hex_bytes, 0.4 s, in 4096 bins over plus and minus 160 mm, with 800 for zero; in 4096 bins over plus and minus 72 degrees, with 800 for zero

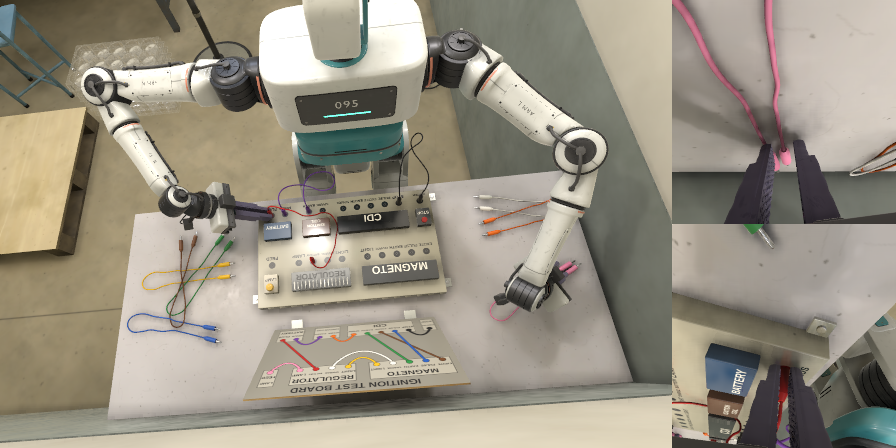R -284 968 415, 65 74 16, -25 1 97, 10. L 496 997 239, 64 69 35, -48 0 88, 21. Base. Camera 1017, -8 93 36, 100 9 0

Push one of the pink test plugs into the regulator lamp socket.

800800800800800800FFF785806894800800800D51800800800
